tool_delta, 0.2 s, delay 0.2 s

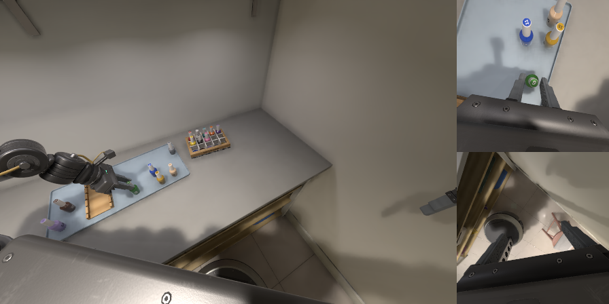R 565 385 140, 0 100 0, 98 0 -18, 110. L -402 542 318, 34 90 28, 64 0 -77, 30. Base. Head 10 48. Camera 613, 0 74 67, 100 0 0

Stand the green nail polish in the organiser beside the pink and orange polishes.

R500500500 L500500500500500500470 B500500500 E500500
